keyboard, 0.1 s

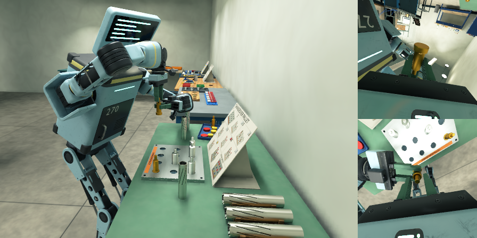R -96 237 1113, 0 100 0, -37 0 -93, 32. L -95 279 1115, -63 -7 -78, 78 0 -63, 23. Base. Camera 542, 0 29 96, 100 -2 0

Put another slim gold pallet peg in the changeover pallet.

L> x23
